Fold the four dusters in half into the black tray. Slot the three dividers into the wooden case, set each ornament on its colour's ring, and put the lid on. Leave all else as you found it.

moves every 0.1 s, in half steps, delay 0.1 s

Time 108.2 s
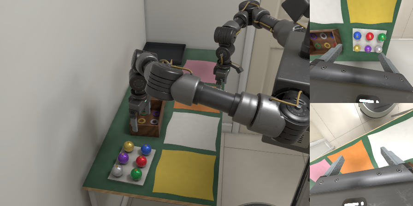C537 R577742588500600500458500409110e611661634 L479726510500600500458500409110e502639456

hold
R495498491500494500500 L504500495500504500500
R486496478499486503494e475482491 L513500486497510499494
R475494461498476505500e459468483 L522502477496518497500
R467492447497466506496e449458477 L527504470494526497496
R462492439497462506500e440454469 L528506464494530497500e499486480
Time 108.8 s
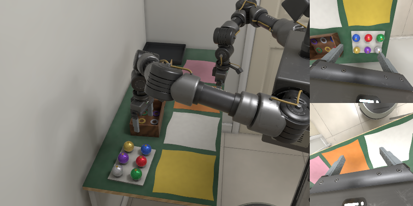C537 R573742583498600499469498405100e607658632 L482726507501600498450499413100e502638454

R460490438497460506496e440456464 L531504465494530497496e500474484
R461488439495460507500e445470466 L533502464494530497500e501472486
R463492440495462507496 L535504463493530495496e500482484
R462490439496462509500 L533504464493530495500
R462490439496460509497 L532504467494530497497
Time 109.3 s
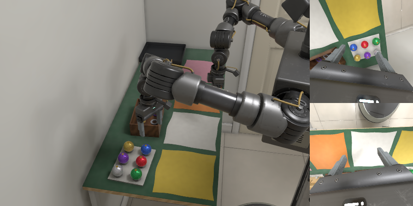C537 R564740568493600494502494400092e593650624 L489727498502600492430496429092e502634449

R462490439497460506500 L531504465494530497500
R462492439497460506496 L531504465494528497496
R462492439497462506500 L531504465492528498500
R464492438496460509496 L533504464492530498496
R463490440496462509500 L531502465493530495500
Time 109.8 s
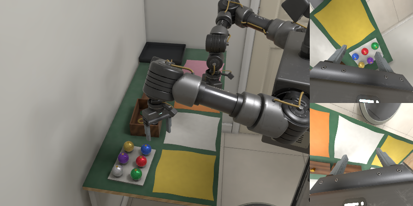C537 R554737552490599488536493407081e582650615 L497728489502599486414494449081e501632445

R462490439495460507496e465494464 L531502465493530495496
R462490439497460506500 L531504465493530495500
R462490439498462508496 L531504465494530497496
R464490438496462509500 L531504465494528497500e504486495
R465490439495462507496 L531504465492528498496e504488498
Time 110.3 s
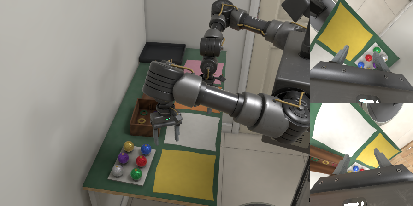C537 R545735537489598482566493425073e572649606 L505729481501598479404495473073e501630443

R466492441495460507500 L532502467492530498500e503494501
R463492440495460507497 L532502467493530495497e501496497
R462490439498462508500 L529504466493530495500
R464490438498462508496 L528504464494530497496
R464490438498462508500 L531504465494530497500
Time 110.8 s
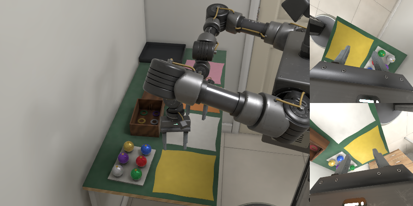C537 R536733522491596475587496451062e565650595 L512730472497596474400497499062e502628442

R465490439495462507500 L532504467494528497500
R470492448497466506500 L528504471494524497500
R477494462497474506500 L520502478495520498500
R487496475497484504500 L511500487496512497500
R494498489498494501497e497492490 L506500494497504499497
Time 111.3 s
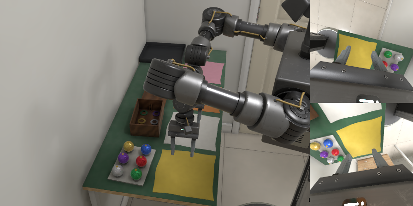C537 R528731509493595470598500478062e559649584 L519731465493595470402500521062e502628443

R499500498500498500497 L502500499500500500497
R501500502500500500497 L500500500500500500497
L500498500500500500497
hold
hold
hold
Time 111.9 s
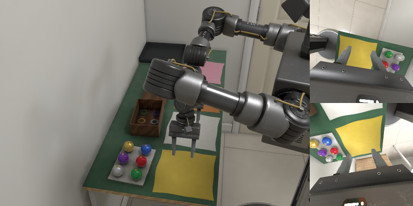C537 R528731509494595470598500479059e559648583 L519731465493595470402500521059e502628443

R500504500 L500506500
R500518500e500518500 L500518500e501514502
R500534500e500536500 L500536500e501532502
R500550500e500550500 L500550500e500548500
R500558500e500556500 L500558500e498556501
R500558500e499556498 L500556500e498556501
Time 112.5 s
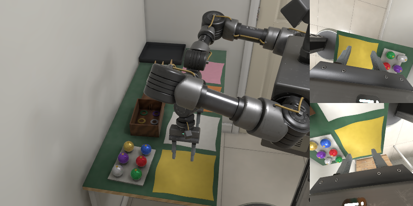C537 R528737509494595470598500479059e559654583 L519737465493595470402500521059e502634443

R500552500e500552500 L500552500e498552501
R500544500e500546500 L500546500e500546500
R500538500e500540500 L500538500e501538497
R500524500e502528499 L500524500e504526495
hold
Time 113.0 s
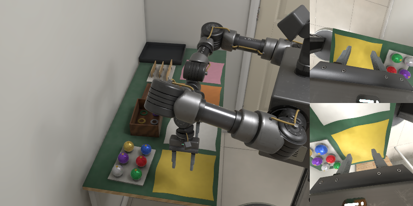C537 R528750509494595470598500479059e559667583 L519750465493595470402500521059e502647443

hold
hold
hold
hold
R500522500 L500520500
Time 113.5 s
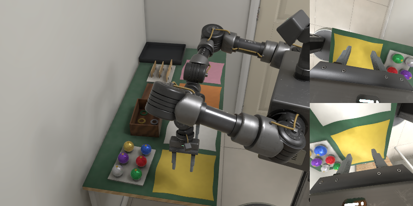C537 R528751509494595470598500479059e559668583 L519751465493595470402500521059e502648443

R501544497 L502544499
R503568496 L503568496
R501580497 L500580496
R501588497 L502586495
R500586496 L503586496502500499500e490570515
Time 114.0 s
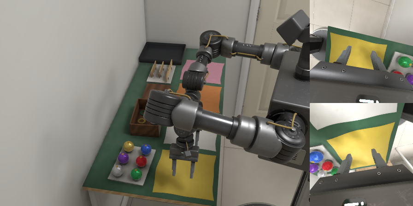C537 R529763508494595470598500479059e558677582 L519763464493595469402500521059e500658445

R501570497 L503570496
R501550497 L501550497
R502526499 L501526497
L500508500
hold
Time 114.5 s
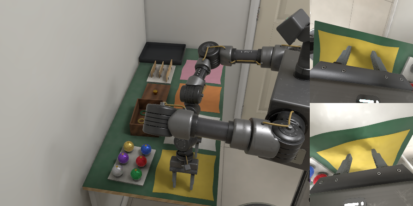C537 R529778507494595469598499479059e557688580 L519778463494595470402500521059e498671447

hold
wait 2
R499502498 L500502500
R499504498 L502504499
R501506497 L501506497
R499506498
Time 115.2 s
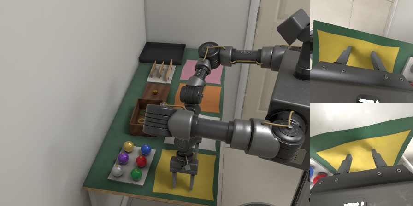C537 R529778507494595470598500479059e557689580 L519778463494595470402500521059e498671447

R499506498 L499504498
R499506498 L499506498
R501506497
R501506497 L501504497
R501506497 L501504497
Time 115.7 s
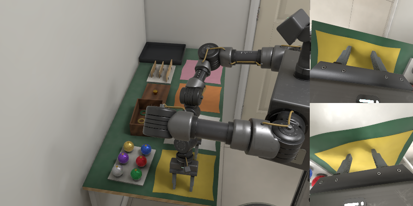C537 R528780507494595470598500479059e557690579 L519780463494595470402500521059e498672447

L499506498
L499506498
hold
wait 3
R501506497500500500493 L499506498499500498493
hold
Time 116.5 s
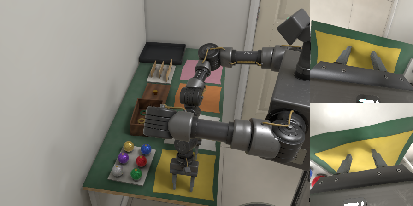C537 R528780507494595470598500479059e557690579 L519780463494595470402500521059e498673447

L500504500
hold
R500504500
L502506499
R499506498500500500494 L502506499500500500493
hold
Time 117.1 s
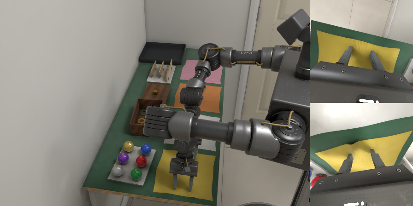C537 R529780507494595470598500479048e557690579 L519780463494595470402500521048e498673447

L499504498
hold
R500504500500500500493 L499504498499500498495
R500506500
L500506500
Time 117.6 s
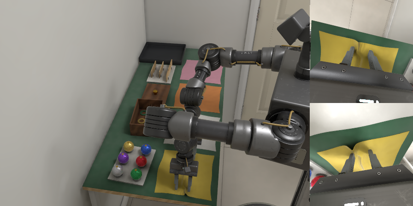C537 R529780506494595470598500479041e557690579 L519780463494595470402500521041e498673447

L500506500500500500500
R500506500500500500493 L500506500500500500493
hold
hold
L499504498
R498506501500502500494 L499504498502500499493
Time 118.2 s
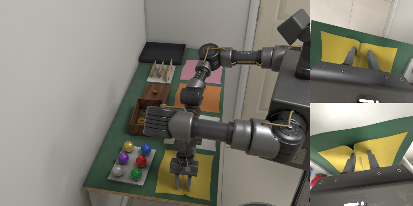C537 R529780506494595469598500479035e557690579 L519780463493595470402500521035e498673447

hold
hold
L500506500
R500506500502500499493 L500506500499500498493
hold
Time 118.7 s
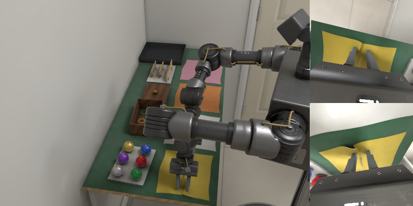C537 R529780506493595469598500479024e557690579 L519780463494595470402500521024e498673447

hold
R498508501 L500504500500500500500
R498506501500500500493 L500504500500500500494
L499506498
hold
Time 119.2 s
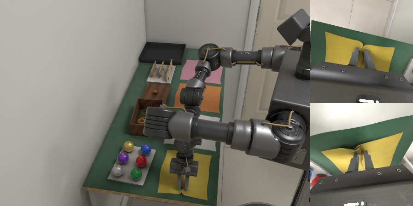C537 R528780506494595470598500478017e557690578 L519780463494595470402500521017e498673447

R500508500
R500506500500500500493 L499504498500500500493
hold
L499506498
hold
R500508500500498500496 L499504498500500500494
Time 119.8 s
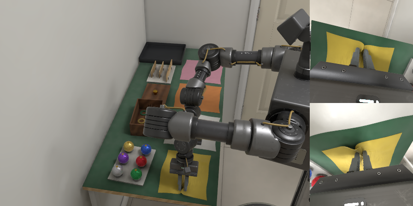C537 R528780506493595470598500478011e557690579 L519780463494595470402500521013e498673447

R500508500500498500504
hold
R500506500 L499506498
R500506500502500499490 L497506499498500501495
hold
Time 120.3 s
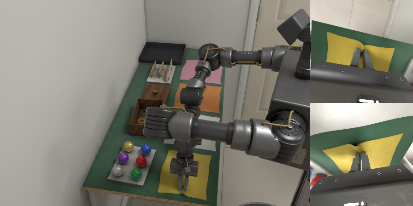C537 R528780506493595469598500479006e557690579 L519780463494595470402500521010e498673447

hold
L497504499500500500500
hold
hold
L499506498
hold
R500508500
L497504499
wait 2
R503494501 L499490498
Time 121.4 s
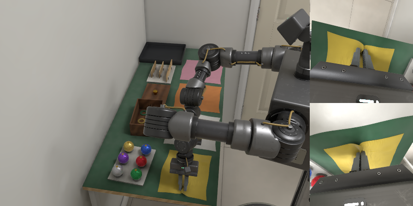C537 R528780506493595470598500479002e557690578 L519780463494595470402500521010e498673447

R503478501 L497474499
R500456500 L499456498
R500444500 L502444499
R500438500 L502440499
R500438500 L500440500
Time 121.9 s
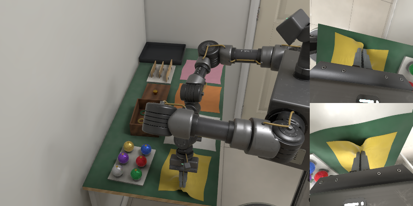C537 R528773506494595470598500479002e557685579 L519772462494595470402500521003e498667445

R500438500 L500440500
R500440500 L500440500
R502440499e503452505 L500438500e514442488
R500438500 L500438500500498500500
R500438500 L500438500
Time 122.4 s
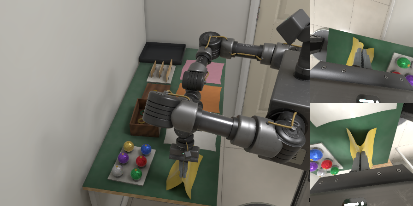C537 R528758506493595470598500479002e557675581 L519757462494595470402500521003e500654442

R500438500 L500440500
R500440500 L500440500
R500440500 L500440500
R500438500 L500438500e528436489
R500442500 L500442500e535426493
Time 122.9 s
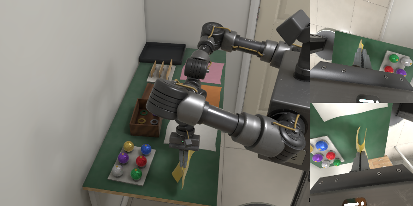C537 R528742506494595470598500479002e559664581 L519742462494595470402500520003e504641437

R501452502 L500452500
R503466501 L501466502
R500482500 L500482500
hold
hold
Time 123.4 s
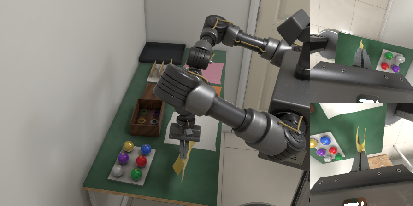C537 R529732506494595470598500479002e560657581 L519732463494595470402500520003e510630435

hold
hold
hold
hold
hold
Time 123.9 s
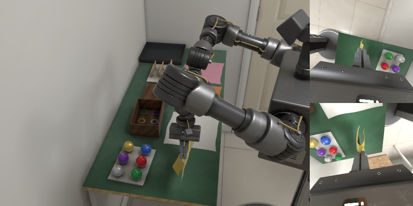C537 R528732506494595470598500479002e560657581 L519732462494595470402500520003e510630435

hold
hold
hold
hold
hold
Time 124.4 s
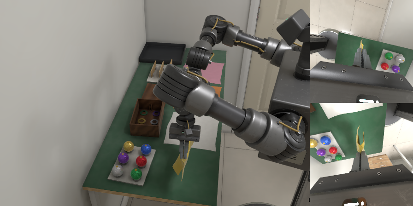C537 R528732506494595470598500479002e560657581 L519732462494595470402500520003e510630435

hold
hold
hold
hold
hold
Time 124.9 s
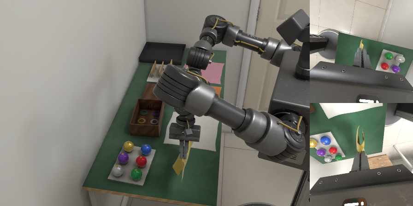C537 R528732506494595470598500479002e560657581 L519732462494595470402500520003e510630435

hold
hold
hold
hold
hold
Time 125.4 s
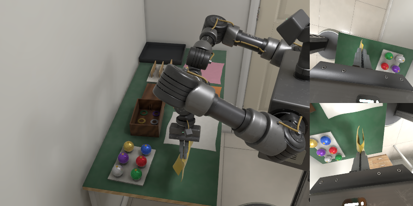C537 R528732506494595470598500479002e560657581 L519732462494595470402500520003e510630435

hold
hold
hold
hold
R492496507498504501500 L482498509499506503500
R483494514499510503500 L465498519499512503500
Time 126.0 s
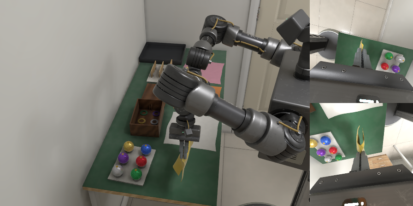C537 R528732507493595470598500478002e560657582 L518732463493595470402500522003e510630435

R474494523500518504500 L446496531500518504500
R467494527500522504500 L434494538500522504500
R463492529502526504500 L429492541500524504500e504498520
R463492529502526504500e505488504 L429492541502524504500e504498520
R464492526503524505500 L428492543503526505500e504498520
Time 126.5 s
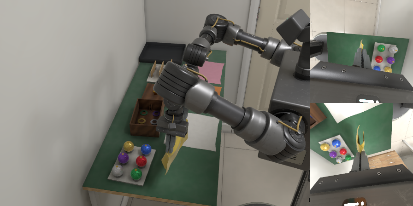C537 R521730512486595472593503463002e561657584 L504730471486595472407497537003e510630439

R463492524503524505500 L429492541503526505500
R463492524503524505500 L430492542503526505500
R461492525502526504500 L429492545503524505500
R461492525502526504500 L430492547503524505500
R460492524502524504500 L430492547503524505500
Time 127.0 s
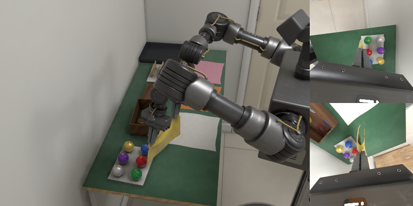C537 R512728519477595478583507444002e562655584 L486728481477595478417493556003e510631444

R462492523503524505500 L430492547503524505500e503506526
R460492522505524504500 L432492546505524504500
R460492522505526504500 L433492548505526504500e495520521
R460492519504526503500 L433492548505526504500e491528521
R460492519504524503500 L433494549505524504500
